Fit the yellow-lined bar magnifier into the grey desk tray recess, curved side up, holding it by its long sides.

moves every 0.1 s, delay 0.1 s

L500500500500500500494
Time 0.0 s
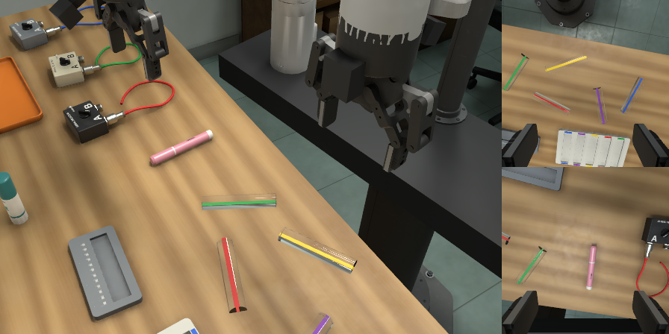C545 R461614414500600500435500576085e470522492 L531602359500600500565500424085e609509362

L499506502500498500500
L498514505500494500487
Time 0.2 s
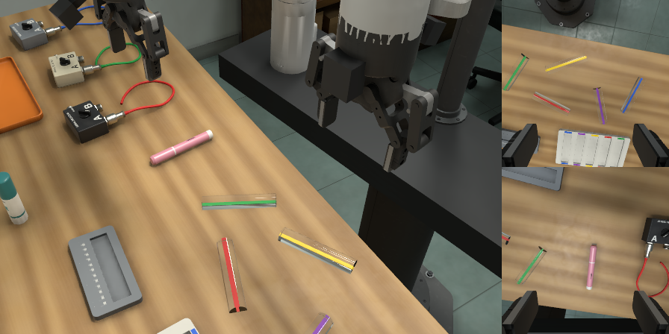C545 R461614414500600500435500576085e470522492 L531603359500600500566500425085e609509362

L498521507500487500500e493501505
L498522508500479500489e492499512
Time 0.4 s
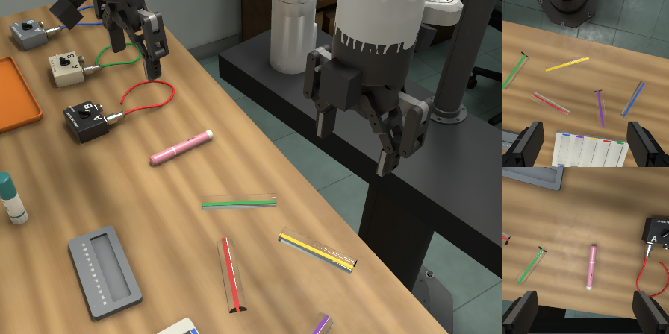C545 R461614414500600500435500576085e470522492 L531607361500600500570500429073e608510362

L498522509500475500500e492499517
L498522507500474501494e492499518
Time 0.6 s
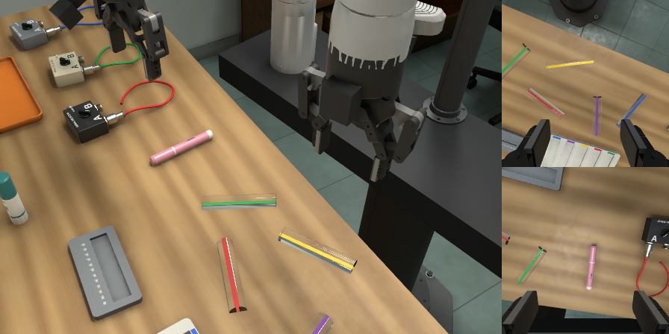C545 R461614414500600500435500576085e470522492 L530612363500600500582500443066e606510364

L498522507500474501500e491500517
L497522508500474500493e490500517
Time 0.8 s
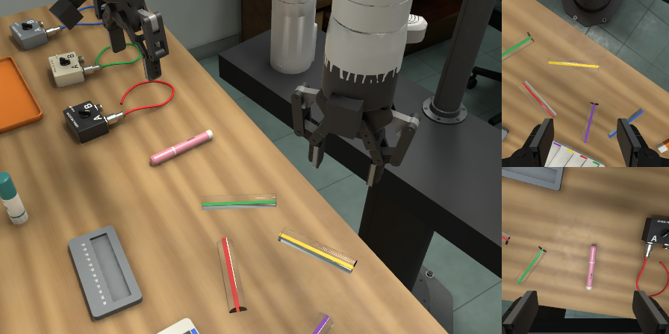C545 R461614414500600500435500576085e470522492 L529617364500600500592500461060e603510368

L497522508500474500500e489501517
L498522507499474501494e489502517
